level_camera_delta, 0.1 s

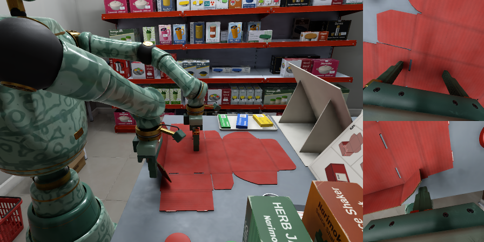R -94 398 519, 0 100 -1, -8 -1 -100, 0. L 42 436 766, 0 100 0, -1 0 -100, 100. Base. Camera 1301, -1 41 91, 100 3 0

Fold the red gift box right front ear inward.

R500501499500500500501 L488509477498500501499
